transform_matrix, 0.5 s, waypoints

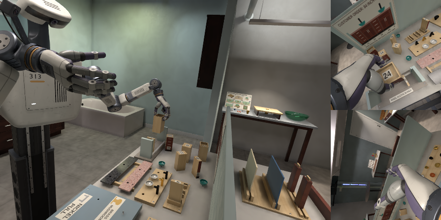R 500 -17 565, 44 89 12, 83 -35 -43, 96, tips 15 -12 123, 21 106 124, 4 106 125, -13 107 122, -28 104 102. L 227 598 258, -10 -21 -97, -96 -25 16, 50, tips 15 -14 124, 23 -79 125, 6 -79 126, -10 -43 56, -22 -42 51. Base. Camera 878 -285 579, -55 80 -24, 80 59 11
right matrix: 0.341 0.833 0.436 0.500 -0.287 -0.349 0.892 -0.017 0.895 -0.429 0.119 0.565; gripper: 0.096; thumb: 0.015 -0.012 0.123; index: 0.021 0.106 0.124; middle: 0.004 0.106 0.125; ring: -0.013 0.107 0.122; little: -0.028 0.104 0.102
left matrix: 0.277 -0.955 -0.102 0.227 -0.945 -0.251 -0.211 0.598 0.176 0.155 -0.972 0.258; gripper: 0.050; thumb: 0.015 -0.014 0.124; index: 0.023 -0.079 0.125; middle: 0.006 -0.079 0.126; ring: -0.010 -0.043 0.056; little: -0.022 -0.042 0.051
base: 0.000 0.000 0.000

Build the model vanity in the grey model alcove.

right matrix: 0.340 0.833 0.436 0.499 -0.287 -0.350 0.892 -0.018 0.896 -0.429 0.120 0.566
left matrix: 0.277 -0.955 -0.103 0.194 -0.945 -0.251 -0.212 0.600 0.176 0.156 -0.972 0.160; gripper: 0.035; thumb: 0.017 -0.043 0.118; index: 0.022 -0.065 0.123; middle: 0.006 -0.063 0.121; ring: -0.011 -0.043 0.056; little: -0.021 -0.041 0.051
